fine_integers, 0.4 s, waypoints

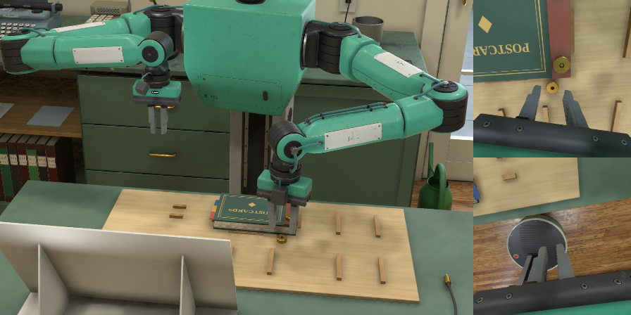R 381 -141 154, -1 0 -100, 18 -98 0, 15. L 568 226 50, 0 0 -100, 9 100 0, 36. Base. Camera 1910 500 915, -86 -24 -45, -28 96 2
38143,-14146,15352,31277,2809,-94,1515,56831,22570,5043,-1401,-31356,25,3619,0,0,0

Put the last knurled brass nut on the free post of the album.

38147,-14131,15355,31287,2810,-95,1515,56767,22605,2584,-1404,-31373,39,3619,7,-5,-2
